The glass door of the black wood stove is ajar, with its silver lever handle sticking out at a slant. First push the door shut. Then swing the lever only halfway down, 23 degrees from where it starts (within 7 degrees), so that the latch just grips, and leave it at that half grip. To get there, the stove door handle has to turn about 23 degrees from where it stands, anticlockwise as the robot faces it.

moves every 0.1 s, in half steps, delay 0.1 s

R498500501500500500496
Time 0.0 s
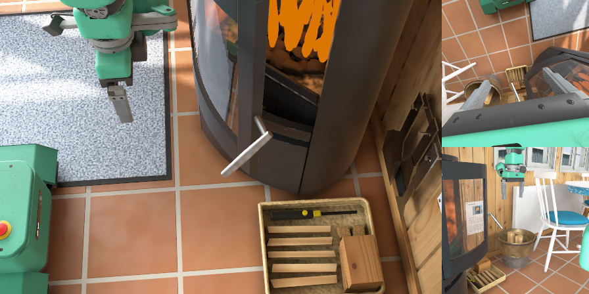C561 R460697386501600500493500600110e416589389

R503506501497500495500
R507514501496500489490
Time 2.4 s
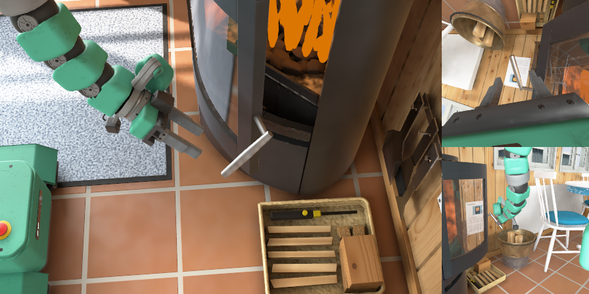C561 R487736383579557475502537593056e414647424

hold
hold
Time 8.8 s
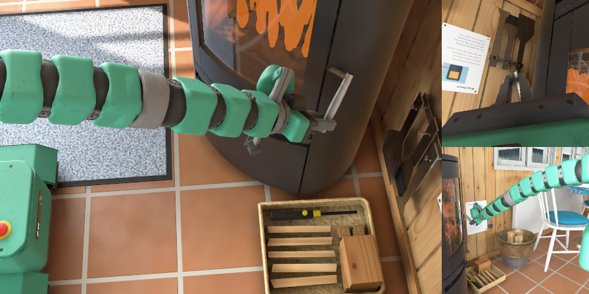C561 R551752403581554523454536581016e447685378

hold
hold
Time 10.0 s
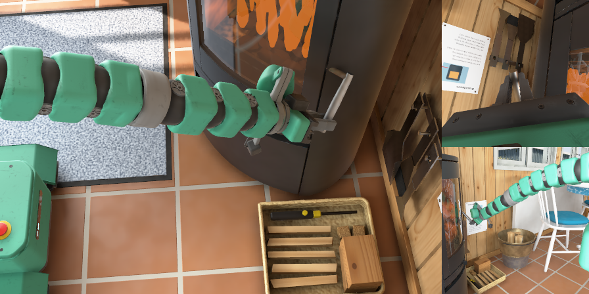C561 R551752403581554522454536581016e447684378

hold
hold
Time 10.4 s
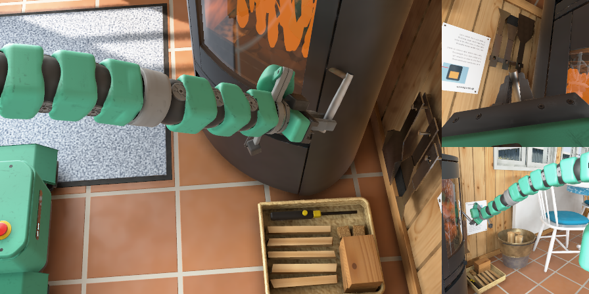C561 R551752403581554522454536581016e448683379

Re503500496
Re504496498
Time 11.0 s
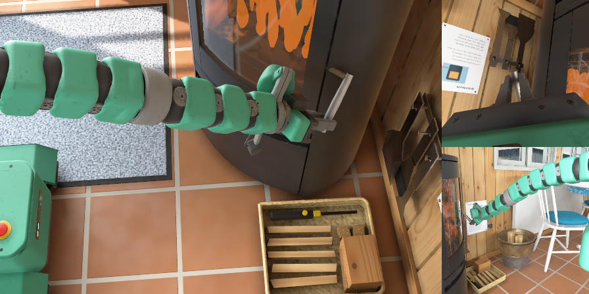C561 R551753403581554523454536581016e448683380

Re506486503
R504488511e505490504
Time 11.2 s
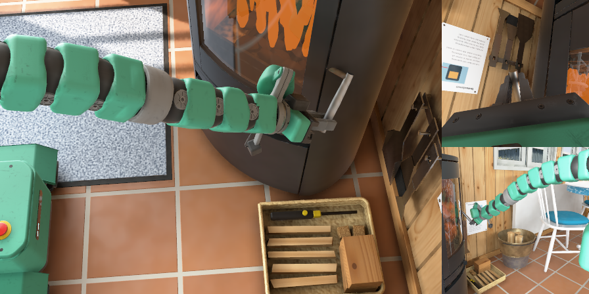C561 R551753403581554523453536581016e449681381

R504488511e506492506
Re509484513
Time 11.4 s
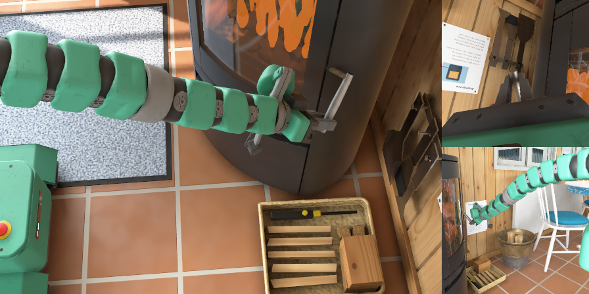C561 R551752403581554523453536581016e450680381

hold
Re505488513
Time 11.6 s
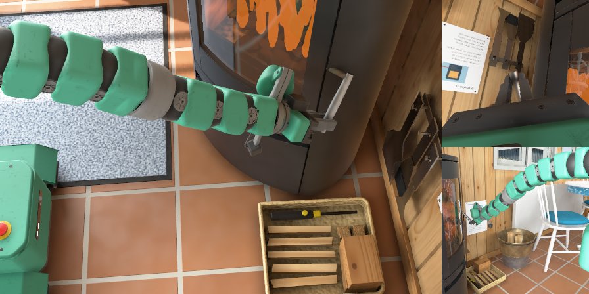C561 R551753403581554523453536581016e450680383

R504492511502498495500
R507500512505500493500e501516511
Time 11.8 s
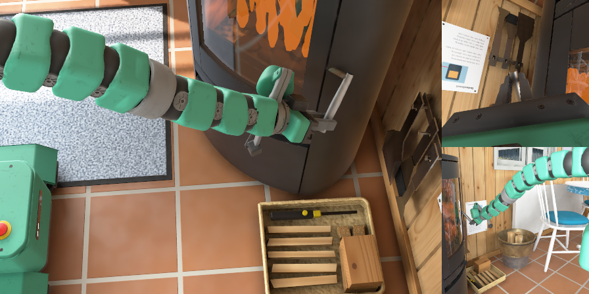C561 R551753403582553524453535581016e451679385

R510506518512502489500
R515508524519502485500
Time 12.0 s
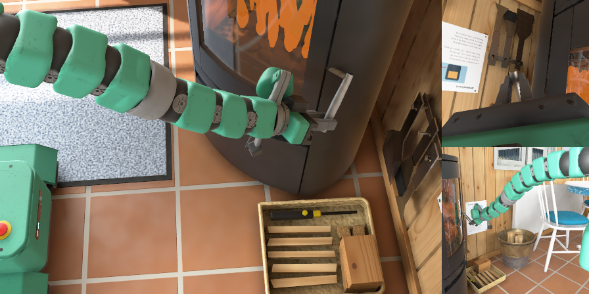C561 R552754404584548526455532583016e450683387

R519508526524502485500e489568504
R518508524522502486500
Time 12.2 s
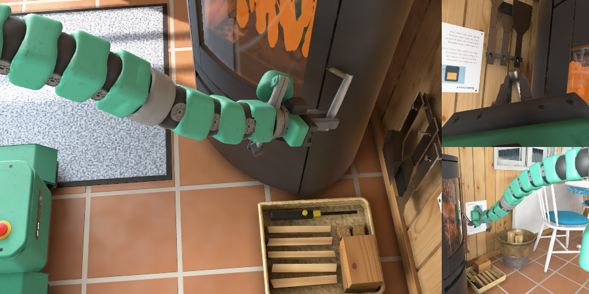C561 R554755407587540530458527587016e449691388

R513504520517502489500
R508500514511502491500
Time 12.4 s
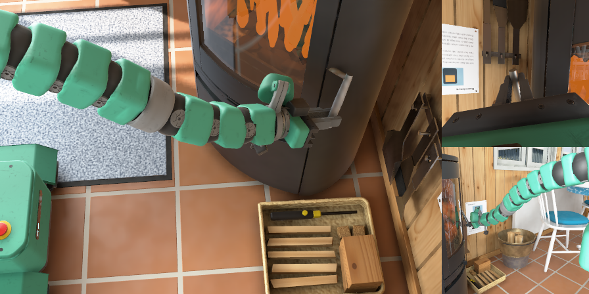C561 R555756409589533532460522589016e448698389

R503498510
R501498506
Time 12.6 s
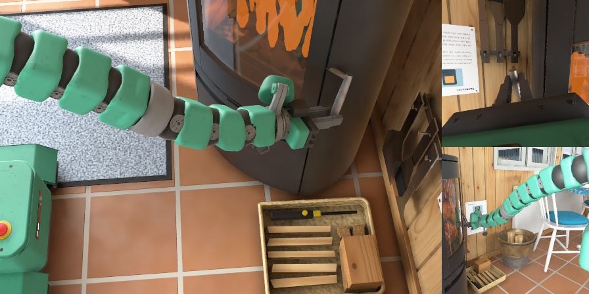C561 R556756409589532532461520590016e448700389

hold
hold
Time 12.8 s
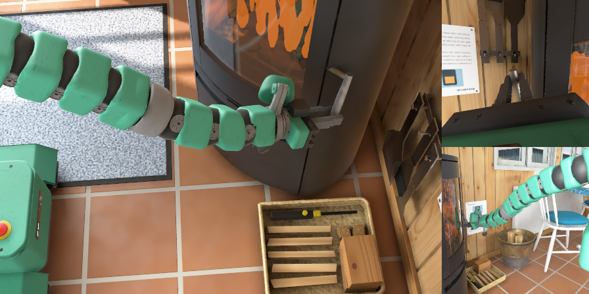C561 R556756409589532532461520590016e447700389

R500496504499500498526
hold
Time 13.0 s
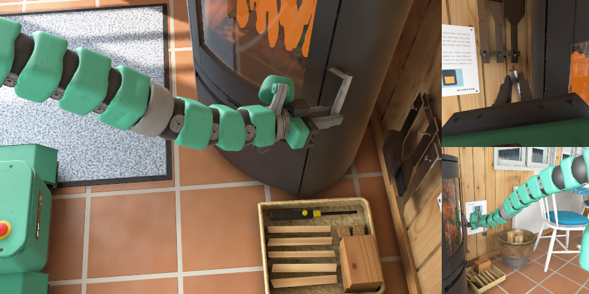C561 R556756409589531532461520590016e447700389

hold
R498500501498500501500
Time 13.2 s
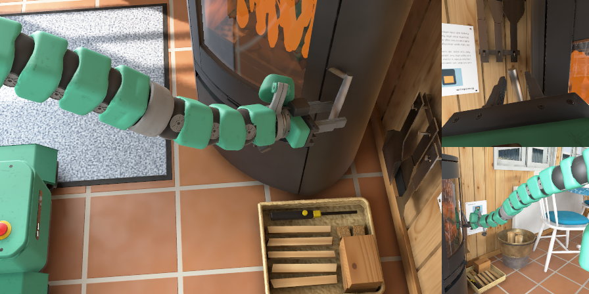C561 R556756410590531532461520590042e447700390

R495500498
R485496494
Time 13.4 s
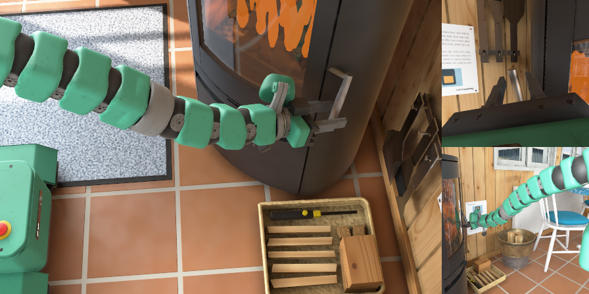C561 R556756409589532532461520590042e448700390

R470490491
R453482485
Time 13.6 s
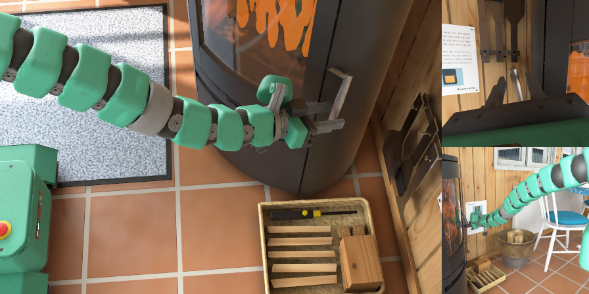C561 R553756408589532532461521590042e447696391

R442474482
R430474477
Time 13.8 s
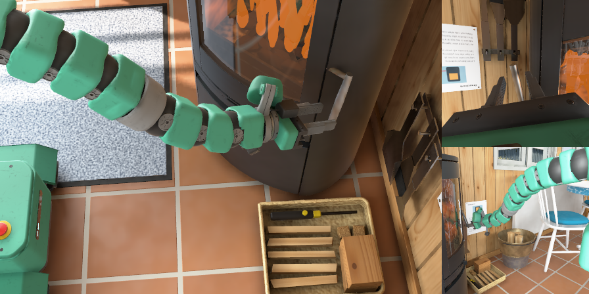C561 R546753406590531532461521590042e445689391

R425472475
R431476479
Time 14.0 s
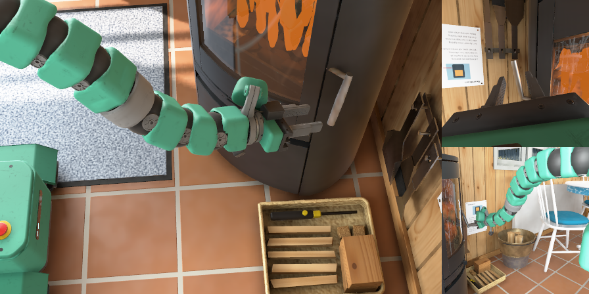C561 R538750403590531531461521590042e442681389

R449480487
R471488493
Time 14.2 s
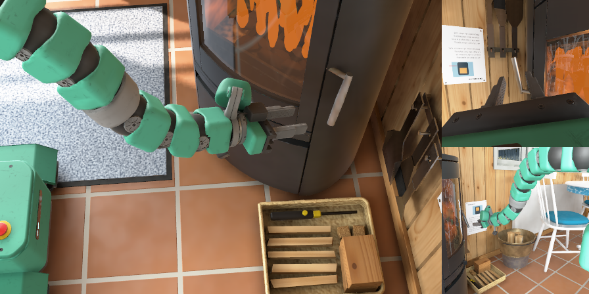C561 R533748401590532531461521590042e440677386

R488494500
hold
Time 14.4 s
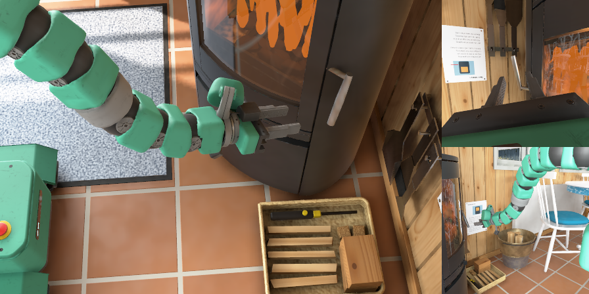C561 R531747401589532532461521590042e439675385

hold
hold
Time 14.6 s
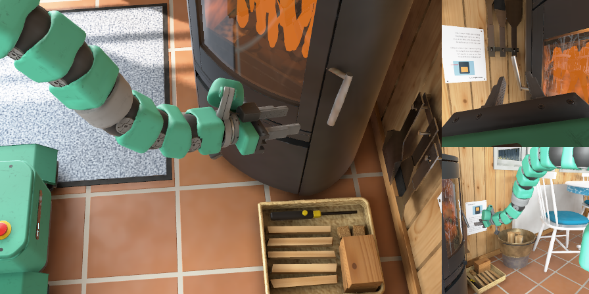C561 R531747401589532532461521590042e439675385

hold
hold
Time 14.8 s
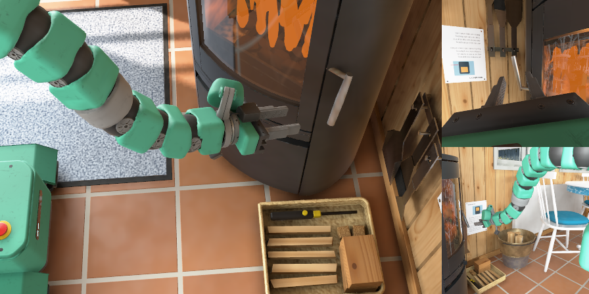C561 R531747401589532532461521590042e439675385

R497498499
hold
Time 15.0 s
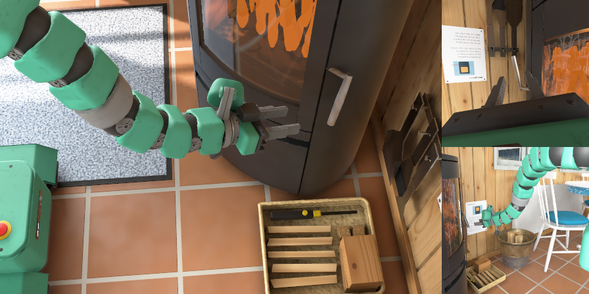C561 R531747401589532532461521590042e439675385

hold
hold
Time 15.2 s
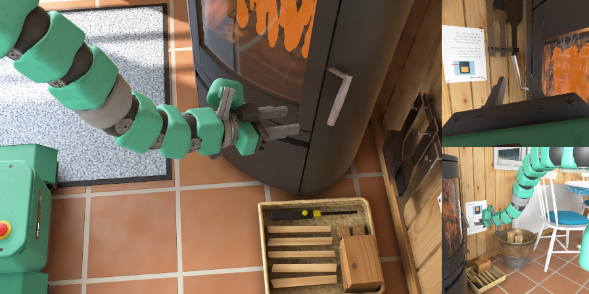C561 R531747401589532532461521590042e439675385

hold
hold
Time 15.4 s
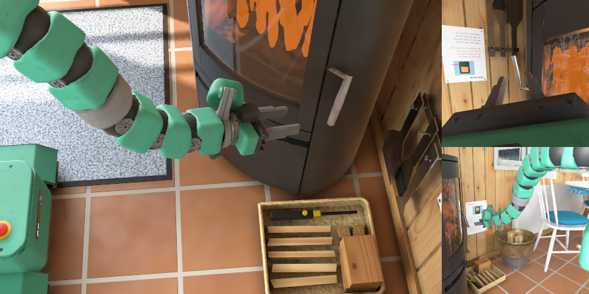C561 R531747401589532532461521590042e439675385

hold
hold
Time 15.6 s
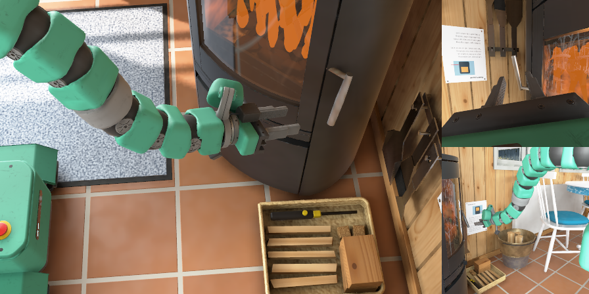C561 R531747401589532532461521590042e439675385

hold
hold
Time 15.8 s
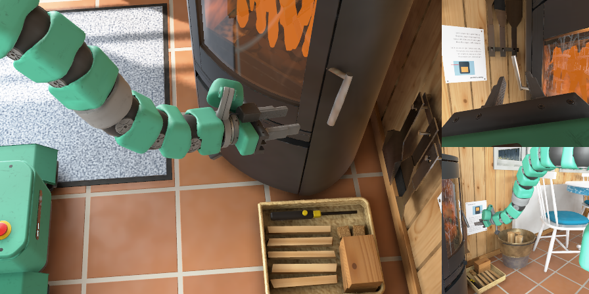C561 R531747401589532532461521590042e439675385

hold
hold
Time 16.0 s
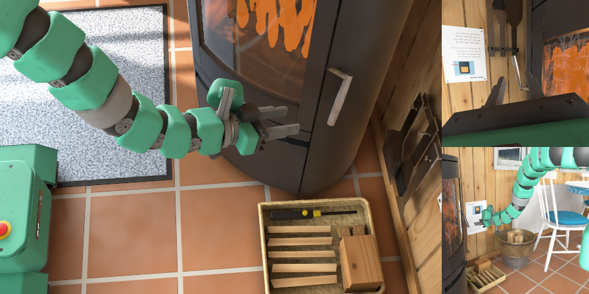C561 R531747401589532532461521590042e439675385

hold
hold
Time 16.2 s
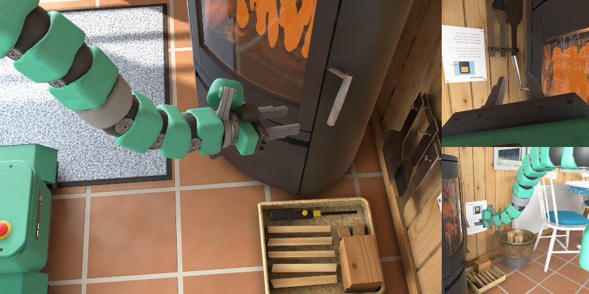C561 R531747401589532532461521590042e439675385

hold
hold
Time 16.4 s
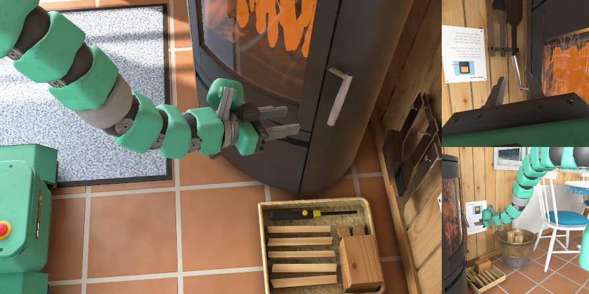C561 R531747401589532532461521590042e439675385

hold
hold
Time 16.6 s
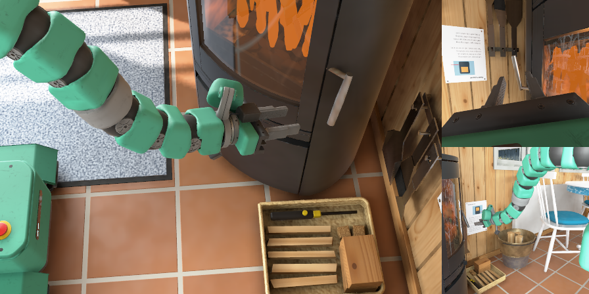C561 R531747401589532532461521590042e439675385

done
